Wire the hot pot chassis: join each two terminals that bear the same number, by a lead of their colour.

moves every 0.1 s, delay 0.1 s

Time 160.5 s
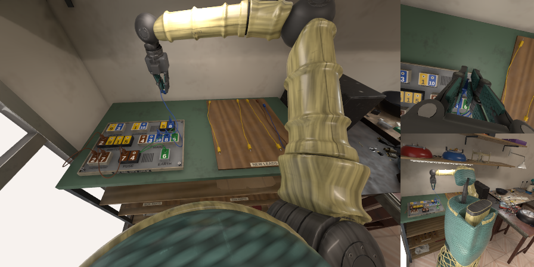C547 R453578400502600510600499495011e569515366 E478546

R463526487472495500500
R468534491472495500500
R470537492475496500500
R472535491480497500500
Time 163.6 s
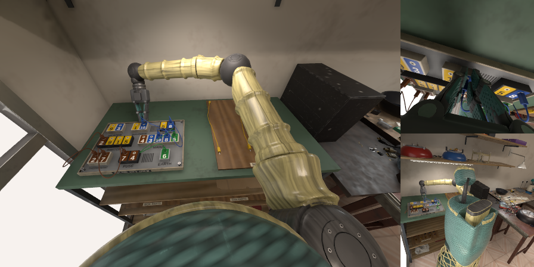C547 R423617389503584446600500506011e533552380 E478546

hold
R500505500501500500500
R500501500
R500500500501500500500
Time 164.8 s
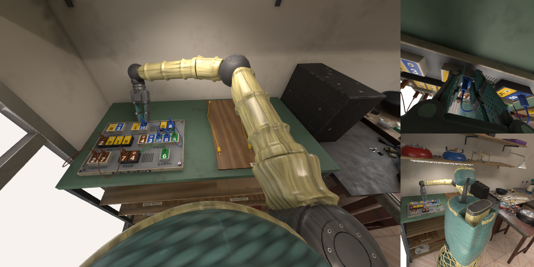C547 R423617389504584446600500507022e532552380 E478546

R498472509504500500504
R499455513508500501500
R501443514513500501500
R505440512519500501500
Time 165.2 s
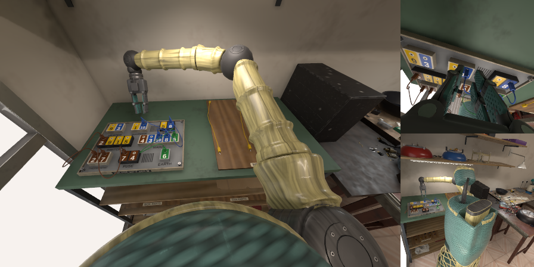C547 R423602394503588453600500507026e532545378 E478546

R516449511521500501500e525456487
R533465511519500501500
R548480513516501501500
R558490513514501501500
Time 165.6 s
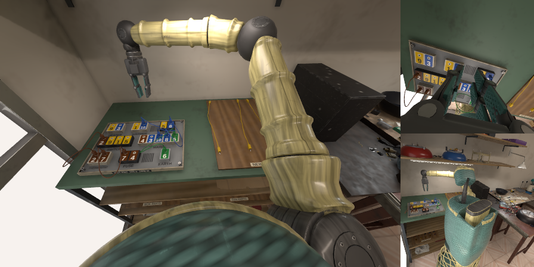C547 R433583399501598481600500506026e543526373 E478546

R562495511513501501500
R562497511513501500500e564494488
R563498512513501500500
R562498512512501500500
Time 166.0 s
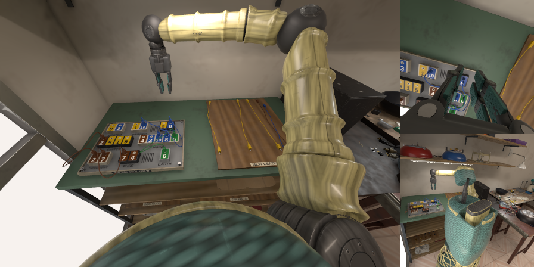C547 R460581404500600502600500505026e571520368 E478546

R562500511511501500500
R562503511511501500500e559510481
R562506512511501499500e558515480
R562508512511501499500e555517478
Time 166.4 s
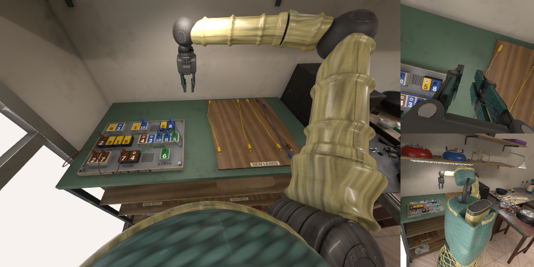C547 R488582409499598520600500503026e599522360 E478546

R561508511511501499500e554520476
R561508510511501499500e553524474
R561508511511501499500e552528472
R561509511511501499500
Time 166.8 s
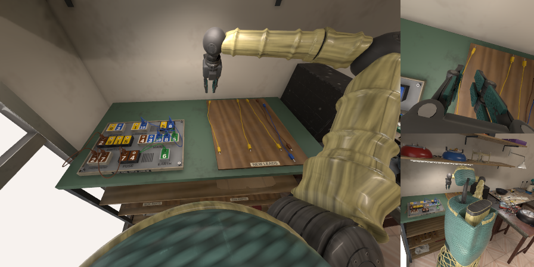C547 R516585414500593537600499502026e624531349 E478546

R561509511510501499500
R561508511510501500500
R561508511511501500500
R561509510511501499500
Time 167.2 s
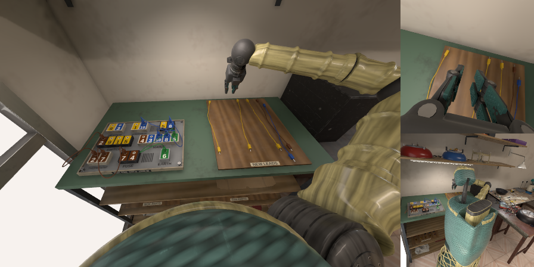C547 R543589419500586551600500500026e646547334 E478546

R561509510511501499500
R561509511511501500500
R561510511511501500500
R561510511512501500500
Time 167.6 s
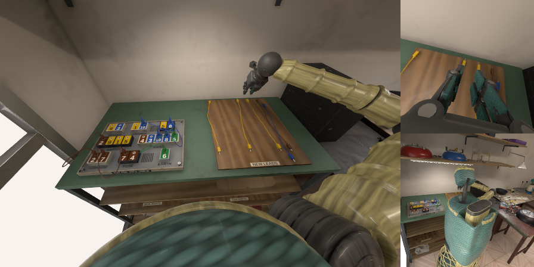C547 R571593424501576565600500499026e662568316 E478546

R560511510512501500500
R558513509512501500500e513544458
R548519507512501500500
R533529504513501499500
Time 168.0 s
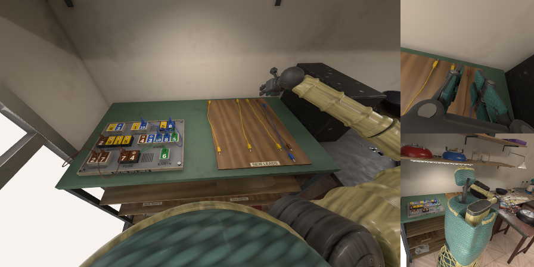C547 R597599428501564577600500498026e670590296 E478546

R518532501512501499500
R505526498509501500500
R498516497506500500500
R496506498
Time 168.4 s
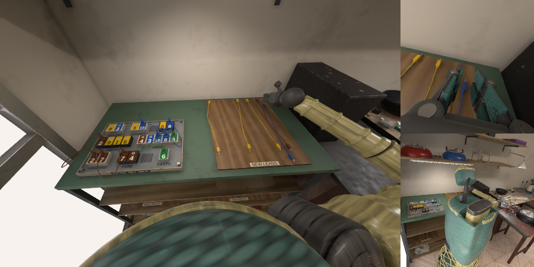C547 R603613428502550586600500497026e670602282 E478546

R497500499
hold
hold
hold
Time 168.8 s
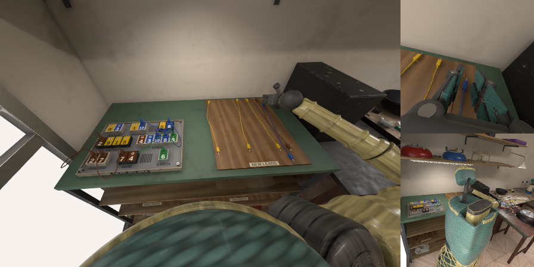C547 R602613428502550587600500497026e670602282 E478546

hold
R502509504500500500496
R505518509
R506521511
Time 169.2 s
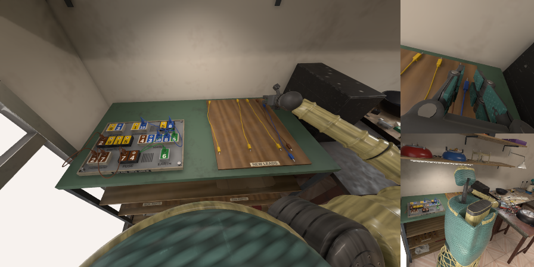C547 R604615430503550587600500497022e672602283 E478546

R505519510
R502513506
R500506503
R498502501
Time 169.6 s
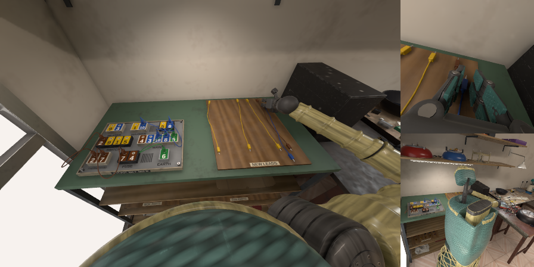C547 R605622433502550587600500497022e671601284 E478546

hold
hold
hold
R500501500499501500478
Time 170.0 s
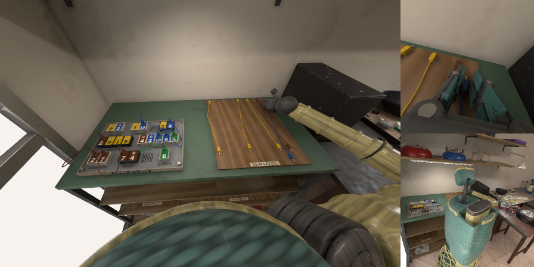C547 R606622434503550587600500497021e672601285 E478546

hold
R500501500500500500500
hold
R500499500
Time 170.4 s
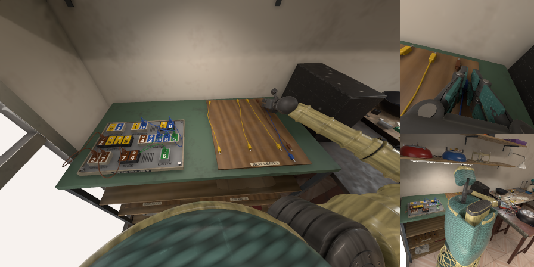C547 R606622434503550587600500497011e672601285 E478546

R500492499
R500480497
R497462495
R492448495502499500500
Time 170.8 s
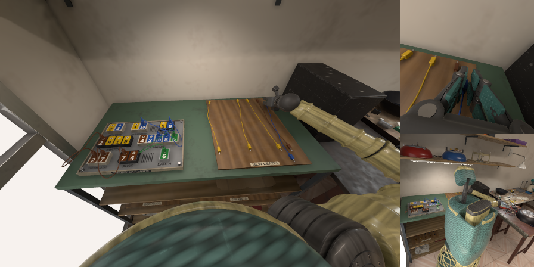C547 R606617433503550586600500497011e671601284 E478546

R485442497504499500500
R479441499506498500500
R474441502507497500500
R472443503508497500500
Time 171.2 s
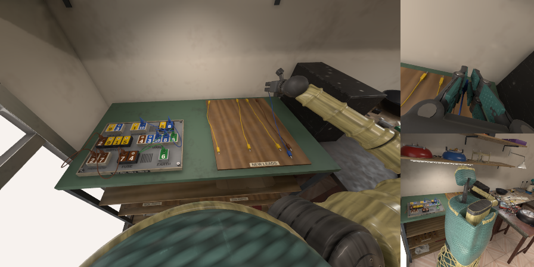C547 R598592431500544590600501499011e670598288 E478546

R472443503509498500500
R472444503509498500500
R473444503508497500500
R473446504508497500500
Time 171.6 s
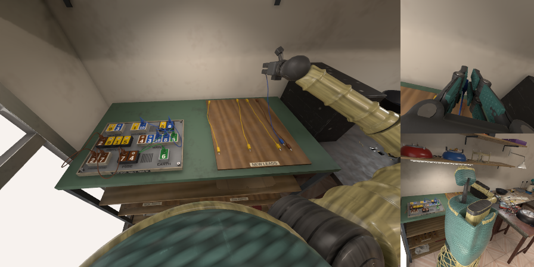C547 R587566433497533594600500503011e669588298 E478546

R471450504508498500500
R467457504507498500500
R458470503505499500500
R446482502503499500500
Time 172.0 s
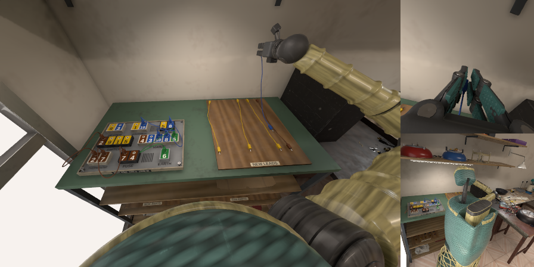C547 R571545435494522597600500506011e664571311 E478546

R437490501
R434493501
R433495500
R434496501
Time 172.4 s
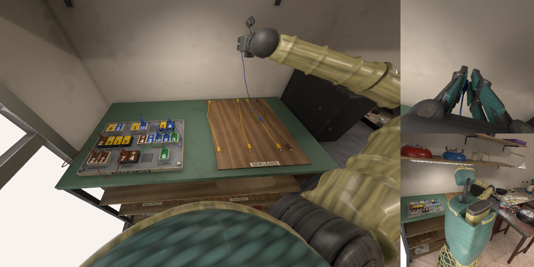C547 R543541436494521598600500507011e652549327 E478546

R436497501e458460536
R437497502
R436496502
R434495500
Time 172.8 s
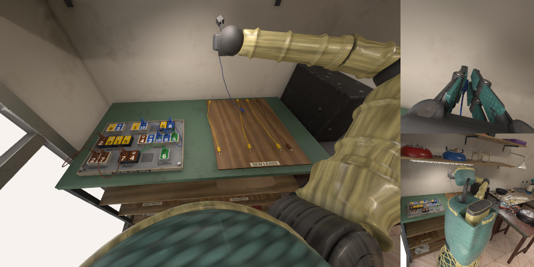C547 R518540437494521597600500507011e637536338 E478546

R435496500
R435496501
R436496501
R435495501
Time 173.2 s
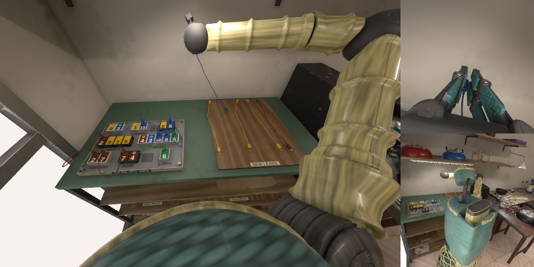C547 R486538438494521597600500507011e606518354 E478546

R435496501
R436497500e440488518
R442501499498500500500
R450508499494500500500
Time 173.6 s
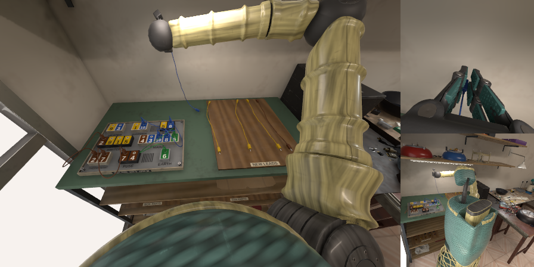C547 R461538439494522597600500506011e585513361 E478546

R467521496487499499500
R483535493479499499500
R495546491474500499500
R500550490471500498500
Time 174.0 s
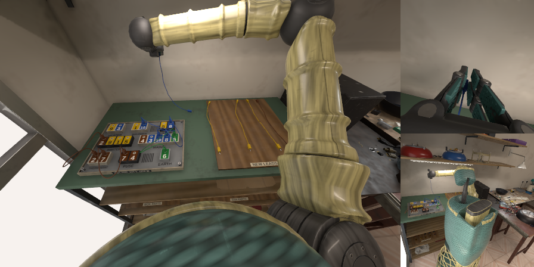C547 R448552436494550587600500506011e569515366 E478546

R501547483470500498500
R502538474471500498500
R503529463472500498500e500515507
R502522455472500498500
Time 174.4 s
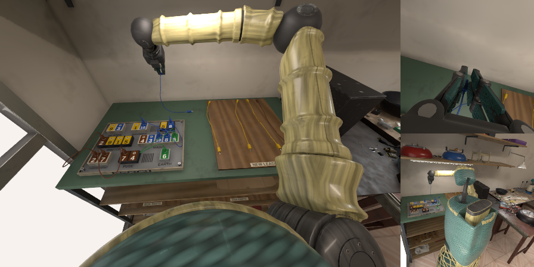C547 R449570425496582557600500506011e569521369 E478546

R503521451471500498500
R503519450472500498500
R504521449472500497500
R504522449472500497500
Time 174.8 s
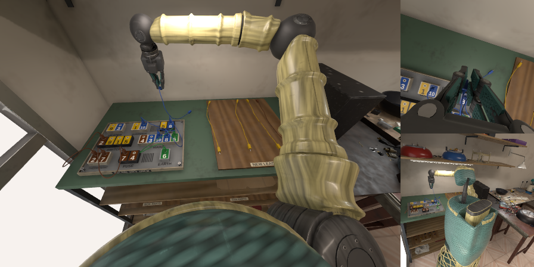C547 R450578406498597524600500507011e569525371 E478546

R504522450473500498500e500523509
R504522449473500498500e501527510
R504523449474501498500
R501523451476501498500
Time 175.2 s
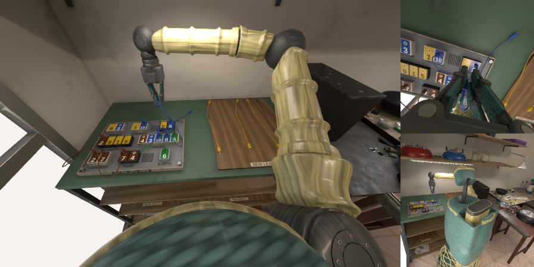C547 R451588383501599484600500507011e569534374 E478546

R494523458479500498500
R487523469483500498500
R478522482488500499500
R473520492492500500500e472520508
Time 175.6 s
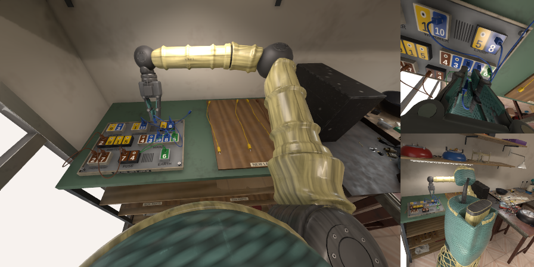C547 R447598367503590457600500507011e566543378 E478546

R477514496495500500500
R486509498497500500500
R494503499
hold
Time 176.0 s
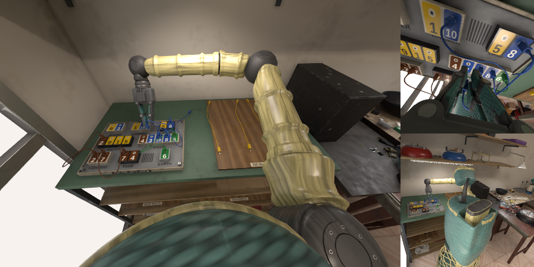C547 R439603366503586450600500507011e556549380 E478546

hold
R500500500
hold
hold
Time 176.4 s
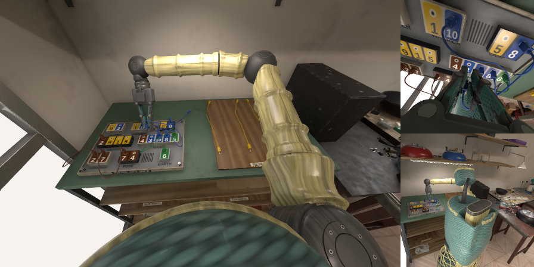C547 R438603366503587450600500507011e556550380 E478546

hold
hold
hold
hold
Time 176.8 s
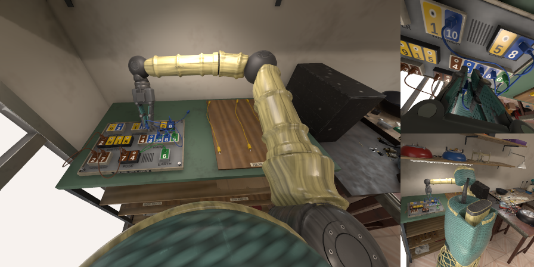C547 R438603366503587450600500507011e556550380 E478546

R500507500
R500515500
R500520500
R501520500
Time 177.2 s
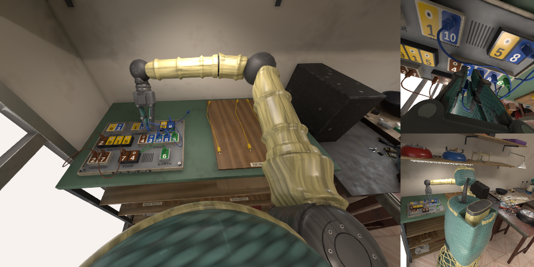C547 R438608366503587450600500507011e556551380 E478546

R501517500
R500512500
R499508500
R500506500
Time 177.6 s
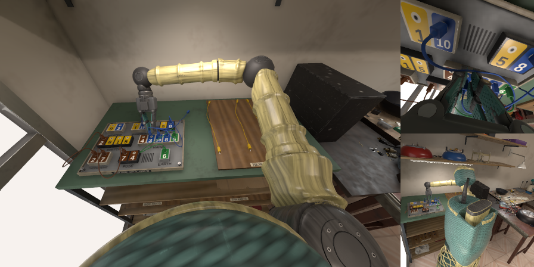C547 R439614366503586450600500507011e556554381 E478546

R500504500
hold
hold
R500504500502500500500
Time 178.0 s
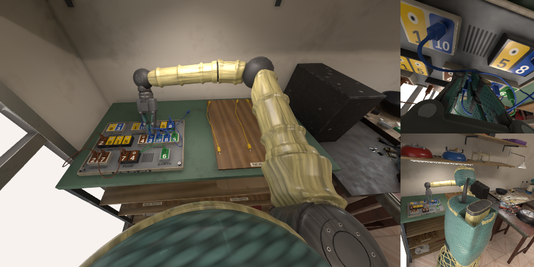C547 R439615366503586450600500507011e556555381 E478546

R500508500
R500510500
R500512500502500499500
hold
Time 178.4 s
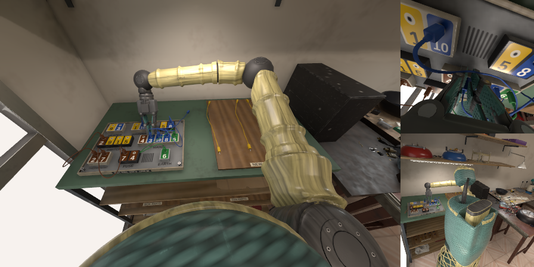C547 R439617366503587450600500507011e555555381 E478546

R500509500502500500500
R500505500501500500500e501506501
R500501500501500500500e502502500
R500500500e500500500
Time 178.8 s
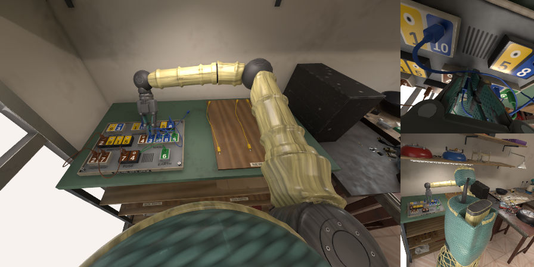C547 R438617366504587450600500507011e555556382 E478546

Re501500500
hold
hold
R500500500500500500511
hold
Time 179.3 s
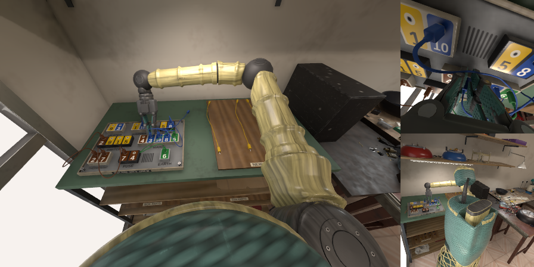C547 R439617366503587451600500507011e555556382 E478546

hold
hold
R500495502
R499486505
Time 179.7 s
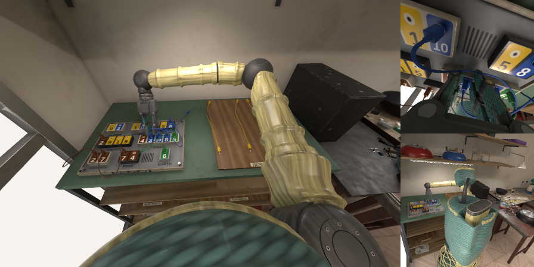C547 R439616366503587451600500507022e556556381 E478546

R499471509503500500504
R498453512508500500500
R500442514515501500500
R504441515522501500500e507451486
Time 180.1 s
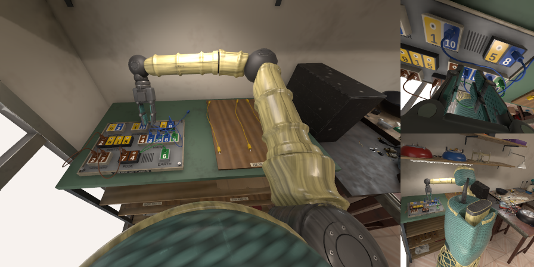C547 R439598372503592462600499506026e556542378 E478546

R512453521526502499500e512454484
R522472531528505496500e517460484
R531489540529508495500e522469485
R537499545530509494500e525477487
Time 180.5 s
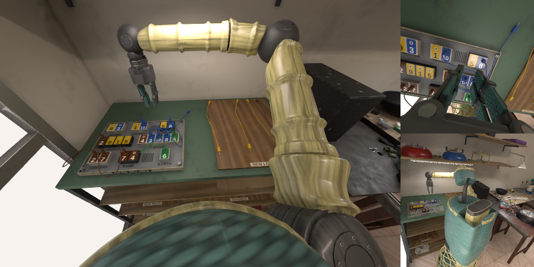C547 R445584382505600497600495499026e561528373 E478546

R540505546530509495500
R540507545530509496500
R539508544530509497500
R539510543530509498500e521498494
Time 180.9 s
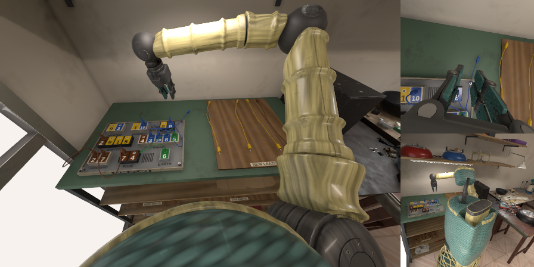C547 R463586402514591539598492482026e572520368 E478546

R534518537528508498500e515505499
R526530528523506498500
R515543517517504498500
R506554506512503498500
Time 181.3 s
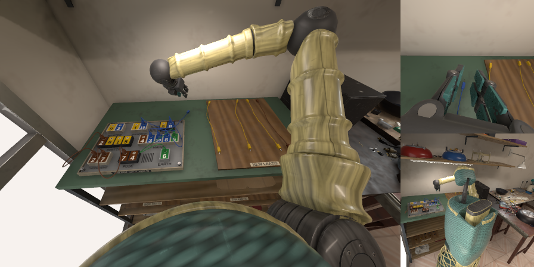C547 R476595417522570568595499470026e578521367 E478546

R501552499508502498500
R500538498505502498500
R500521498
hold
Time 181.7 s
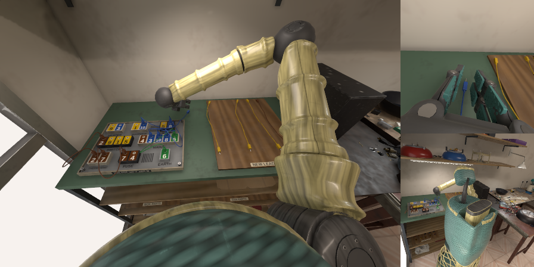C547 R477614417527562574594500466026e571528372 E478546

R500502499
hold
hold
hold
R502508501500499500496
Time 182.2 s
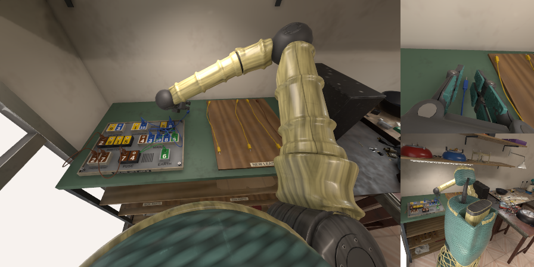C547 R477615417526562574594500466026e571529372 E478546

R505516503500497500500
R506520505500497500500
R505518505500498500500
R503513503
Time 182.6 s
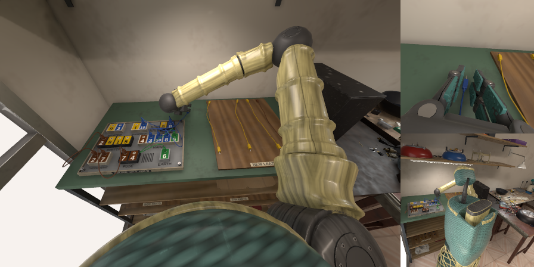C547 R479621419524562575595500469022e572532373 E478546

R502508501
R501503501
hold
hold
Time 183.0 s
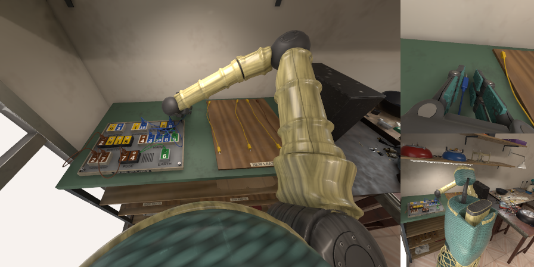C547 R480625420524562575595500470022e573534374 E478546

hold
R500501500500500500490
R500501500500500500490
R500501500500500500490
R499500500500500500488
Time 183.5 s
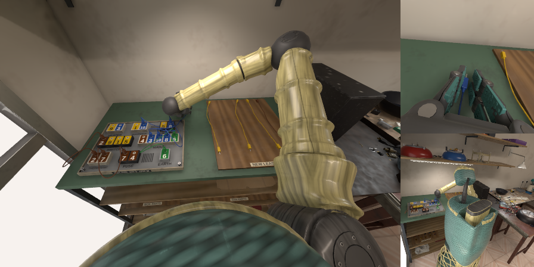C547 R480625420524562575595500470012e573534374 E478546

hold
hold
R499495499499500500500
R498486498496500501500
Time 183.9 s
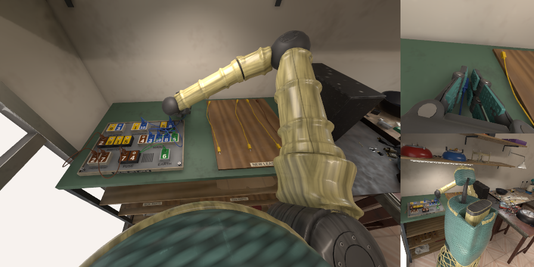C547 R480625420524562575595500470011e573534374 E478546

R495471496492499502500
R490456493487499504500
R482449489483498504500e510482490
R471449487482497504500e499484493
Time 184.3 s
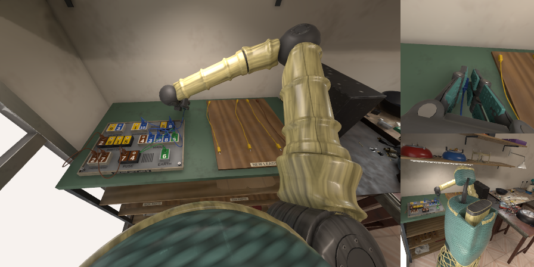C547 R476610417520573565596500471011e578527370 E478546

R464452485482495504500e489486496
R461453484482494504500e484487498
R459457483481494504500e478490500
R457462484481494504500e472495503
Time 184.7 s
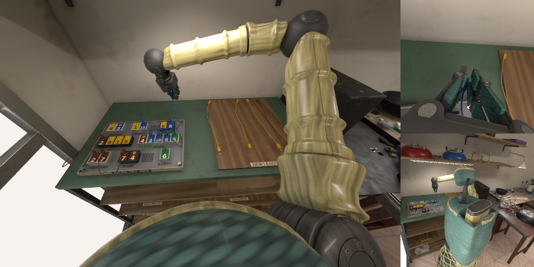C547 R463592412512588547598498478011e574522368 E478546

R453472483480494503500
R449484482477494502500
R446493481476494502500
R444499481475494502500
